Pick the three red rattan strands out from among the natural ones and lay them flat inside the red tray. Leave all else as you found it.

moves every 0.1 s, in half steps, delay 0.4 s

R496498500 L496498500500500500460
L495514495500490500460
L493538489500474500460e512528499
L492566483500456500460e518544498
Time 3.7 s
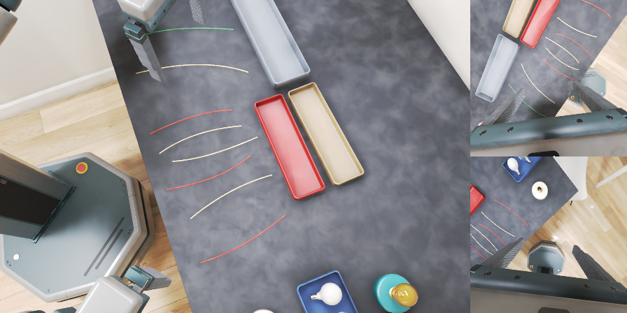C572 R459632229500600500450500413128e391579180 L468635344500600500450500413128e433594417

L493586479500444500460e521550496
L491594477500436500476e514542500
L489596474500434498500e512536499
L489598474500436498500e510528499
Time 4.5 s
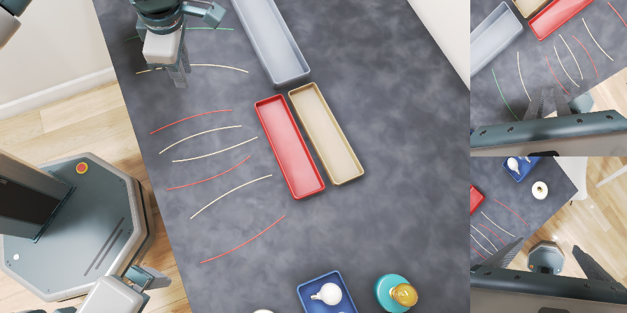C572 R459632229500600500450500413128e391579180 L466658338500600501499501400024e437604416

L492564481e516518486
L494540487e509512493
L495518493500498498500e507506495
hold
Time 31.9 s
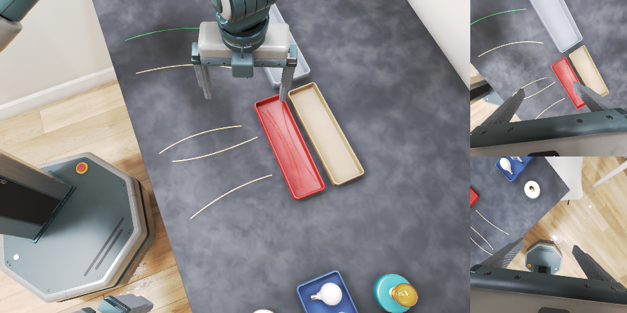C572 R454629221500600500450500413128e386578173 L497648327500600499600500494128e450591398

hold
hold
hold
hold
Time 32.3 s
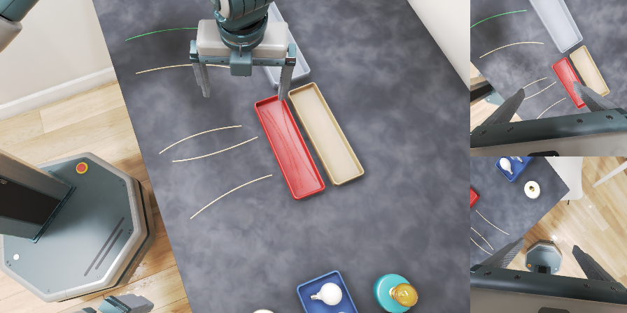C572 R455629221500600500450500413128e386578173 L497648327500600500600500494128e450591398

hold
hold
hold
hold
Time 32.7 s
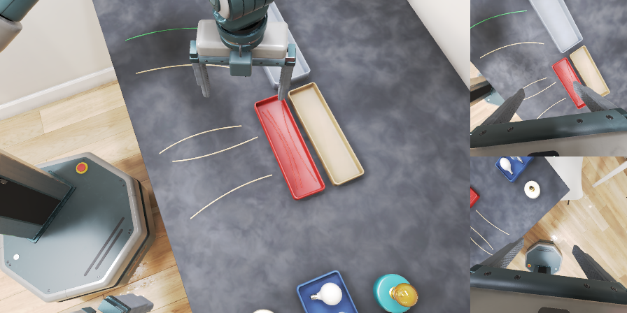C572 R454629221500600500450500413128e386578173 L497648327500600500600500494128e450591398

hold
hold
hold
hold
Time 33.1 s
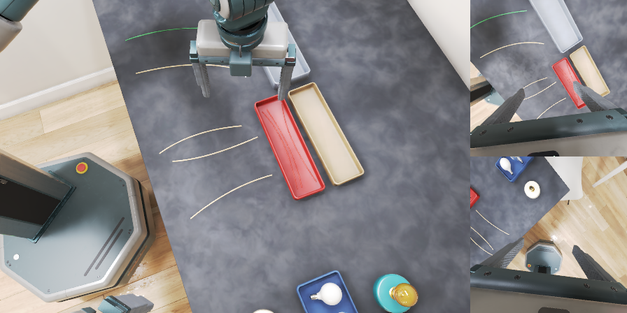C572 R454629221500600500450500413128e386578173 L497648327500600500600500494128e450591398

done
